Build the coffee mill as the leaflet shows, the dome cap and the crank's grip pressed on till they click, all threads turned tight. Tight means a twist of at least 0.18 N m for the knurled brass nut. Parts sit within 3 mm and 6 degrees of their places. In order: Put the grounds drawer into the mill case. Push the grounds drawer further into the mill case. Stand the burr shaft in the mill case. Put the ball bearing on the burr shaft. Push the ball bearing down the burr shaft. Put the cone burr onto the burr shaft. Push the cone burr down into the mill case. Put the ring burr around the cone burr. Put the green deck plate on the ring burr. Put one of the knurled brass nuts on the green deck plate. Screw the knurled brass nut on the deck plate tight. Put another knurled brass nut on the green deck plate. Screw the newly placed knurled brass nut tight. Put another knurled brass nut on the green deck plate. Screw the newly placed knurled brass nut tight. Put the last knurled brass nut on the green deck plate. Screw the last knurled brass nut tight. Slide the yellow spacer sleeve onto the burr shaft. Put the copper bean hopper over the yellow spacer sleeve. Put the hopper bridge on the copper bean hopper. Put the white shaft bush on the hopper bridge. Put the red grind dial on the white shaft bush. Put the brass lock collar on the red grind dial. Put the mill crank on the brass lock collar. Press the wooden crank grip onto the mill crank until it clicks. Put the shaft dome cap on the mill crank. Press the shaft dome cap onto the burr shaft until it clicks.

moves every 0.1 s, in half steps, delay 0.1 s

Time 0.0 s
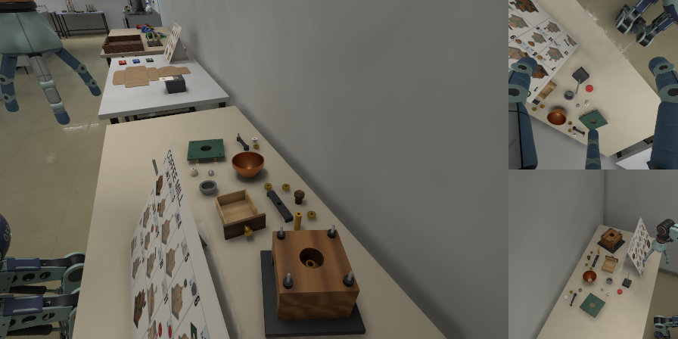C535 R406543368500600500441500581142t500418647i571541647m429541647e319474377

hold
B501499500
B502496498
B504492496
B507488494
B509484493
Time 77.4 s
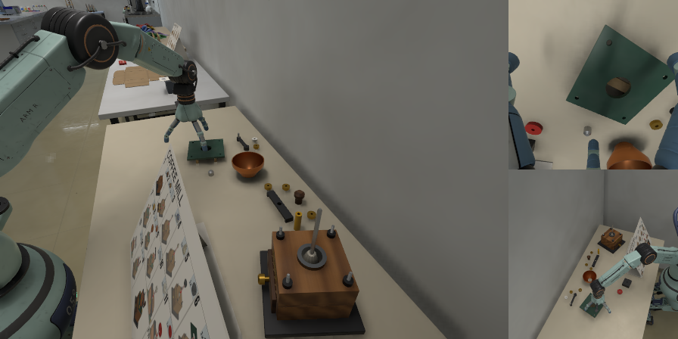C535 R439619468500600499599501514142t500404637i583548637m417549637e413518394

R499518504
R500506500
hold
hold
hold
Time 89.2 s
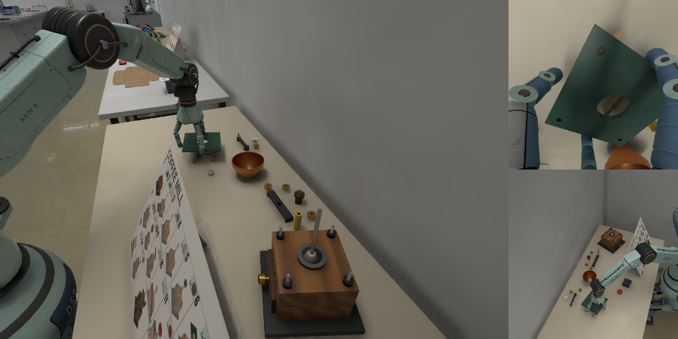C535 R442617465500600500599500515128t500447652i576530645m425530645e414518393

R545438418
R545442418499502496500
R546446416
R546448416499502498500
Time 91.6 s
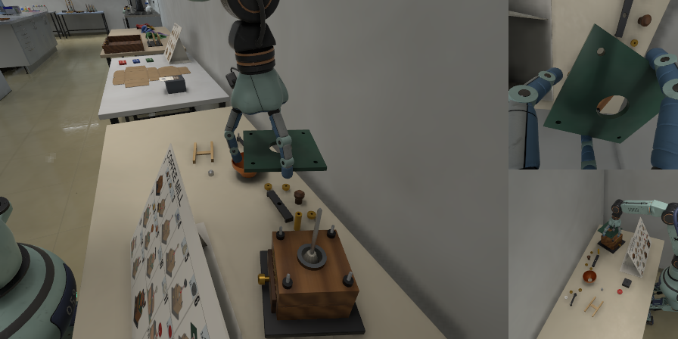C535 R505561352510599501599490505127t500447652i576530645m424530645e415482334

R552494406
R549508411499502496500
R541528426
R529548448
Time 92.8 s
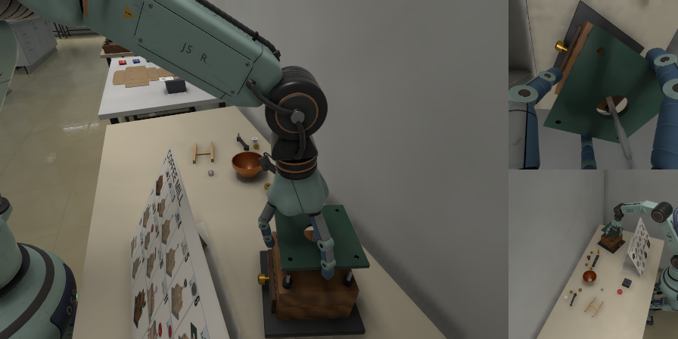C535 R519592328512599500599488504127t500447652i575530645m424530645e432492328

R498518501
R500502500
hold
hold
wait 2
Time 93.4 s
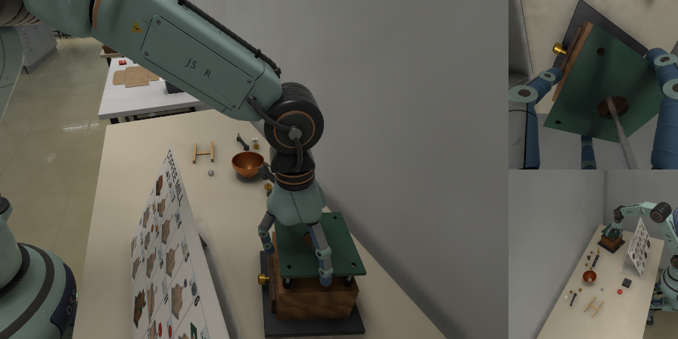C535 R519596328512599500599488504127t500447652i575530645m424530645e434493328

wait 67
R498500499500500494500
R498502499499500488500
R498504499499500488500
R498508501500500492500
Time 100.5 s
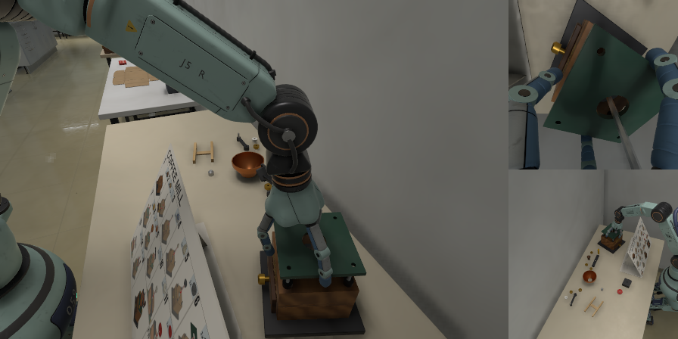C535 R519596327516599500599484504127t500447652i575530645m424530645e432492328

R500510500501500496500
R500512500
R499512498
R500512500
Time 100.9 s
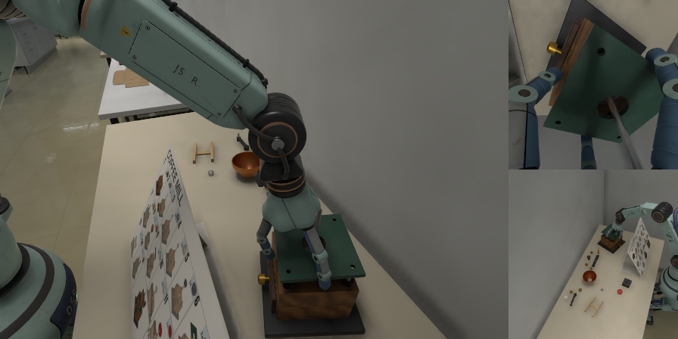C535 R519598327520598500598480504127t500447652i575530645m424530645e432491328

R500510500
R498510501
hold
hold
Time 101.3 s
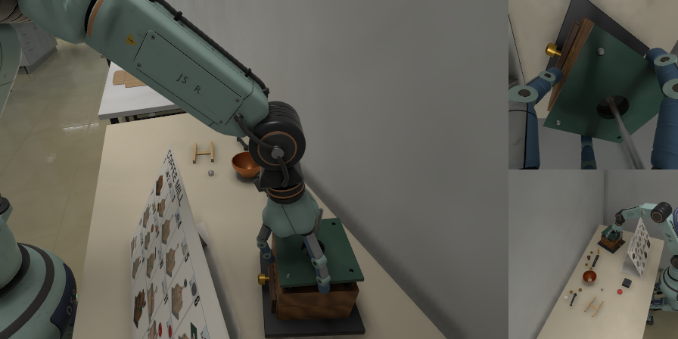C535 R518602327520598500598480504127t500447652i575530645m424530645e433492328

hold
hold
R500498500
hold
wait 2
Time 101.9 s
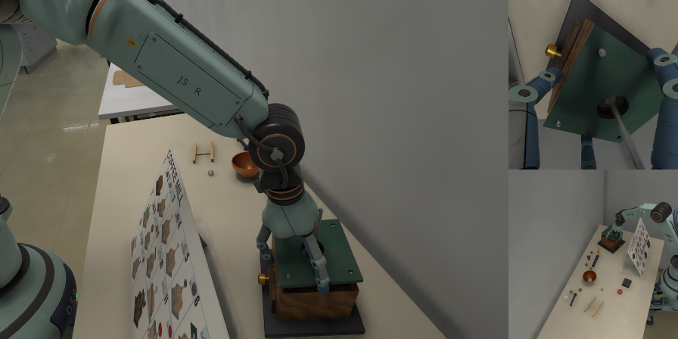C535 R518602327520598500598480504127t500447652i575530645m424530645e433493329

hold
hold
hold
hold
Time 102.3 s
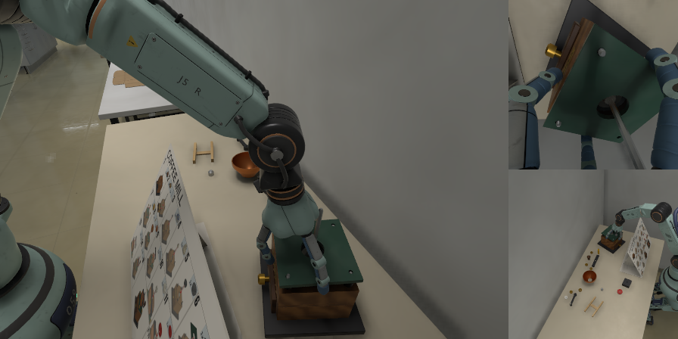C535 R518602327520598500598480504127t500447652i575530645m424530645e433493329

hold
hold
hold
hold
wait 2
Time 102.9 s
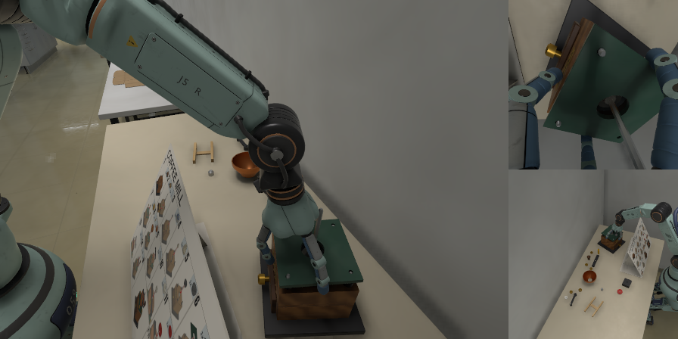C535 R518602327520598500598480504127t500447652i575530645m424530645e433493329

hold
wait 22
R500502500
R500506500
R500508500
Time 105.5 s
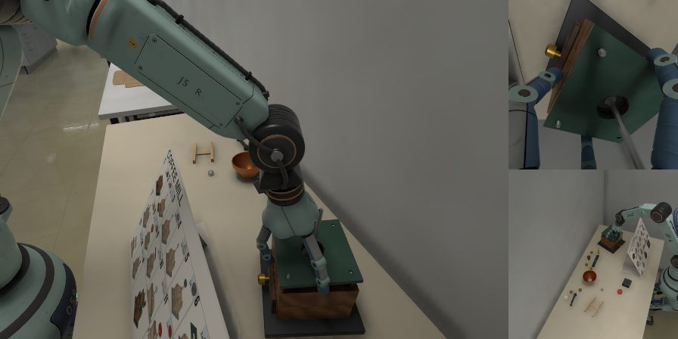C535 R518603327520598500598480504127t500447652i575530645m424530645e433493328

R500506500t500499500i467491506m533491506
R500504500t500486498i477497506m523498506
Rt500464490i499510499m502510499
Rt500454481i513520489m487519489
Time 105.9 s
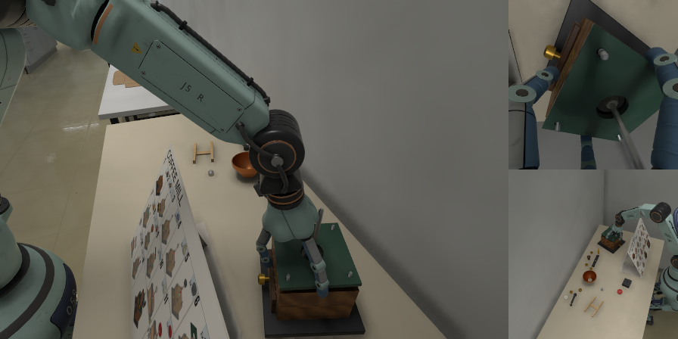C535 R519604327520598500598480504133t500439651i576529645m424530645e434493329

Rt500466482i516521486m484520486
Rt500482489i515516487m485517487
Rt500494495i506507494m494508494
Ri501502499m499502499
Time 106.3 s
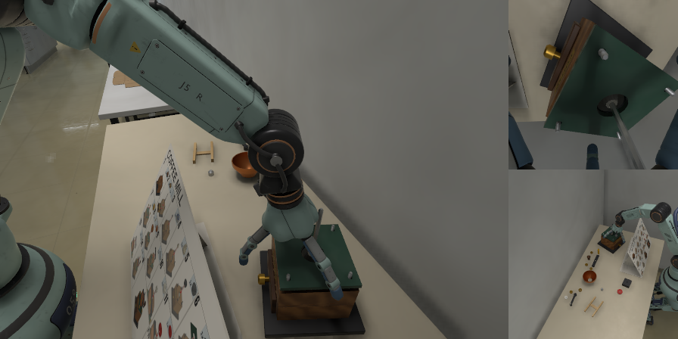C535 R519604327520598500598480504142t500397632i591552632m409552632e434493329

hold
hold
R500498500
R500490500
R500482500
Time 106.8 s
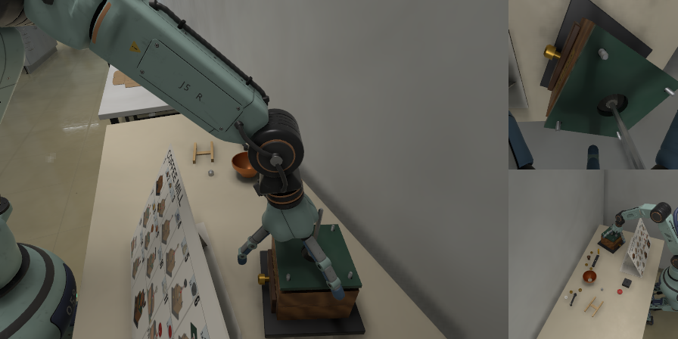C535 R519604327520598500598480504142t500396631i591553632m409552632e434493329

R500478500
R500478500
R500486500
hold
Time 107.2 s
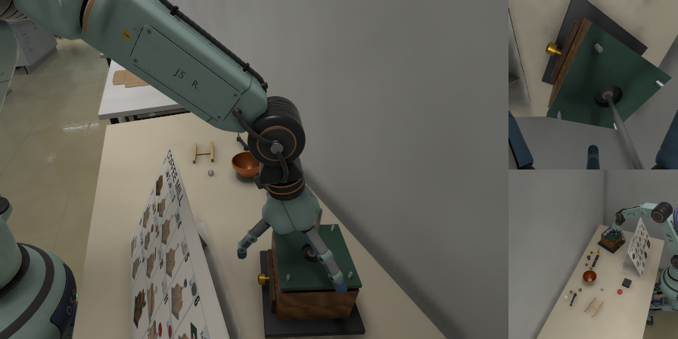C535 R519599327520598500598480504142t500396631i591553632m409552632e432492328

hold
Ri499499500
Rt500503503i497498503m503498503
Rt500510509i491495508m509495508
Rt500517513i485492512m515491512
Rt500518512i484491511m516491511
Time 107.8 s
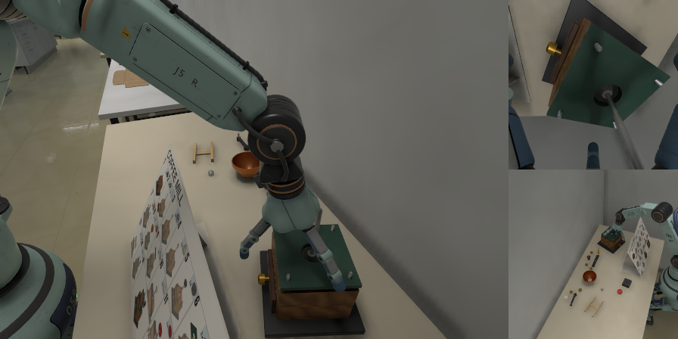C535 R519599327520598500598480504142t500402637i586549637m414549637e432492328

Ri488493507
Rm507496504
hold
Ri499499501
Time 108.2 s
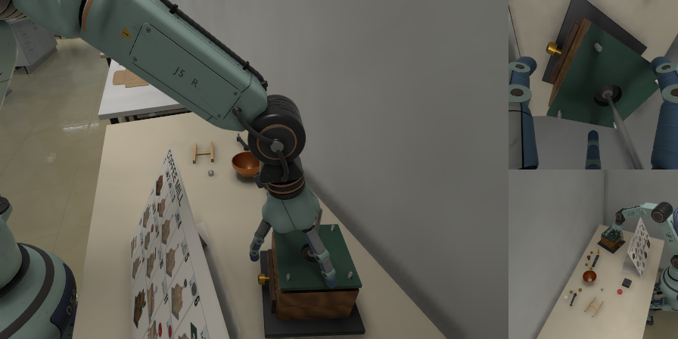C535 R519599327520598500598480504142t500418647i572542646m428541646e432492328

R500496500t500506500i493496501m506497500
R500480500t500512500i489493501m510494500
R502460501500502500500t500511500i490494500m510494500
R513438509501504502500t500509500i491495500m509495500
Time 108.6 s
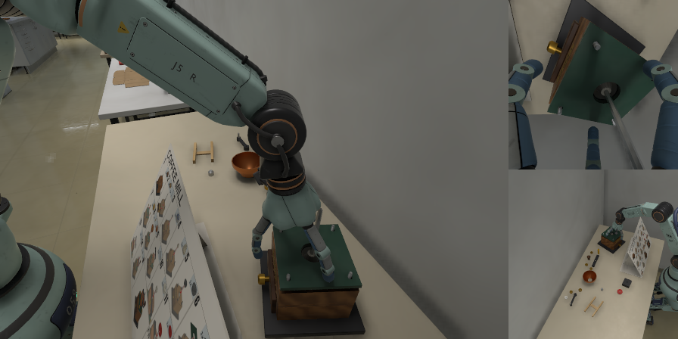C535 R519596327520598500598480503130t500427647i563536647m437536647e431491328

R527426521502506506500t500506500i491495500m509495500
R539438543502508506500t500505500i491495500m510495500
R544460564502508506500t500505500i491495500m509495500
R540486582502508508500t500507500i491495500m509494500
